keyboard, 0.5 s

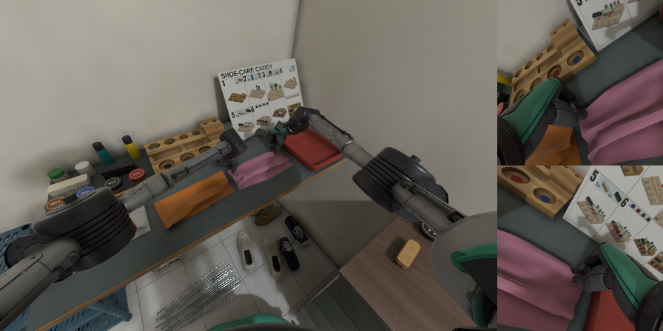R 114 499 610, -6 99 -10, -54 5 84, 0, tips 15 40 125, 17 54 126, 6 44 65, -10 41 58, -21 40 52. L -58 499 496, 12 99 1, 54 -5 -84, 0, tips 15 -39 125, 16 -52 126, 6 -44 65, -10 -41 58, -21 -40 52. Base. Head -12 42. Camera 515, 1 70 72, 100 -1 0

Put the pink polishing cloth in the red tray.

R> d1 r9 s1 i1 j1 middle 0 1 -1 ring -1 1 -1 little 0 1 -1 L> r9 s2 i1 middle 0 -1 0 ring -1 -2 -2 little 0 -1 -1
